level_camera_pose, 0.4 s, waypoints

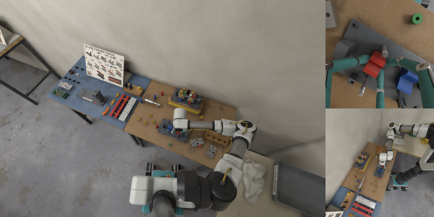R 114 1124 367, 3 100 -4, -92 5 39, 24, tips 0 -28 200, 12 8 200, -12 8 200. Base. Camera 1171, 0 89 45, 100 0 0
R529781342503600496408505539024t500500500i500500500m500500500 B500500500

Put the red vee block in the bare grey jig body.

R529782342505600496408506539010t500518495i492487495m507487496
